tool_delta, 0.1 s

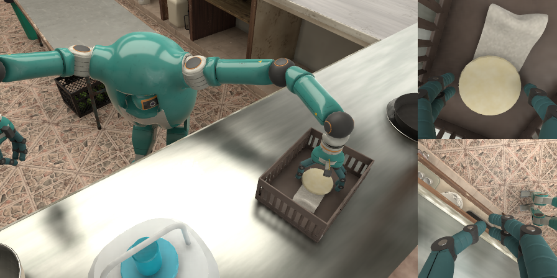R -565 677 583, 0 100 1, 19 -1 98, 3, tips 0 -10 145, 12 10 147, -12 9 147. L 353 782 585, 3 100 -2, -94 4 34, 105, tips 0 65 145, 12 -57 147, -12 -57 147. Camera 816, 0 71 70, 100 0 0

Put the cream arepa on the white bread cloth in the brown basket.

R500500500500500500501t500500500i500500500m500500500 L500500500500500500505t500499500i500494500m500495500
